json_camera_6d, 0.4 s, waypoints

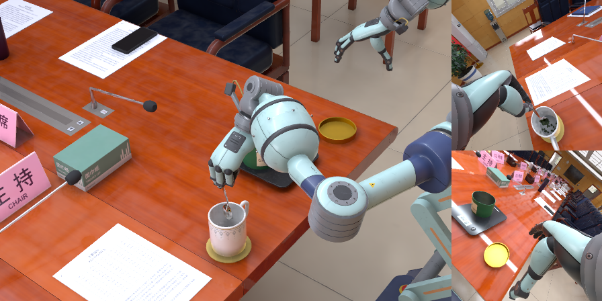R 358 -225 1958, 6 78 63, -91 -21 35, 96, tips 15 -21 117, 21 115 119, 4 116 120, -13 115 117. L -6 68 1609, -5 70 71, 59 -56 58, 0, tips 16 -41 123, 18 -53 125, 7 -45 63, -10 -44 56. Camera 2041, -5 -78 -63
{"right": {"position": [0.358, -0.225, 1.958], "rotation": [-0.403, 0.593, -0.697, -0.914, -0.214, 0.346], "gripper": 0.096, "thumb": [0.015, -0.021, 0.117], "index": [0.021, 0.115, 0.119], "middle": [0.004, 0.116, 0.120], "ring": [-0.013, 0.115, 0.117]}, "left": {"position": [-0.006, 0.068, 1.609], "rotation": [-0.805, -0.449, 0.389, 0.592, -0.556, 0.583], "gripper": 0.000, "thumb": [0.016, -0.041, 0.123], "index": [0.018, -0.053, 0.125], "middle": [0.007, -0.045, 0.063], "ring": [-0.010, -0.044, 0.056]}}

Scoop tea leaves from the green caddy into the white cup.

{"right": {"position": [0.358, -0.225, 1.958], "rotation": [-0.403, 0.593, -0.697, -0.914, -0.214, 0.346], "gripper": 0.096, "thumb": [0.015, -0.022, 0.118], "index": [0.021, 0.116, 0.119], "middle": [0.004, 0.116, 0.120], "ring": [-0.013, 0.115, 0.117]}, "left": {"position": [-0.003, 0.067, 1.611], "rotation": [-0.801, -0.451, 0.393, 0.596, -0.548, 0.587], "gripper": 0.000, "thumb": [0.021, -0.060, 0.115], "index": [0.020, -0.034, 0.116], "middle": [0.007, -0.044, 0.063], "ring": [-0.010, -0.044, 0.056]}}
